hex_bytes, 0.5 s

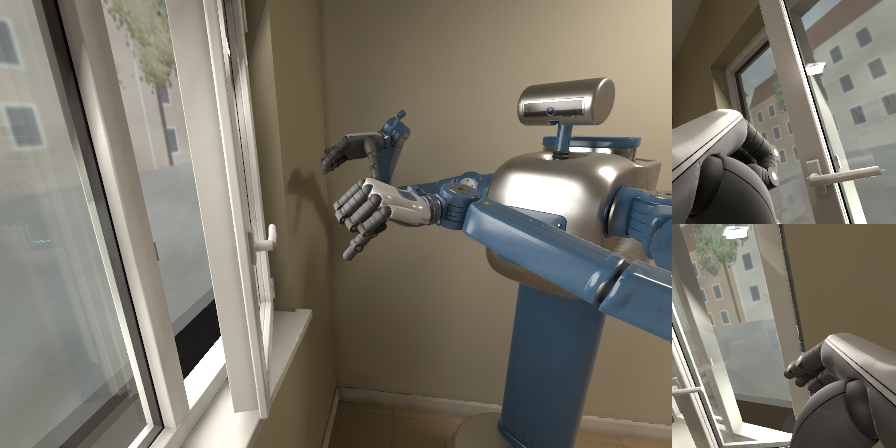R 42 148 1057, -24 61 -75, -96 -25 10, 136, tips 21 -15 175, 30 148 177, 6 149 178, -18 150 173, -40 147 146. L -17 217 630, -83 55 -7, 46 76 45, 53, tips 21 15 175, 29 -60 90, 8 -57 91, -14 -54 83, -31 -53 77. Camera 1697, -1 30 95, 100 4 0

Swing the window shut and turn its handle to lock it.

800800800800800800000800800800800800800800800800800800800800800800B99853B0A9857B0BD79DC800800800800800800800800800800800800800800800
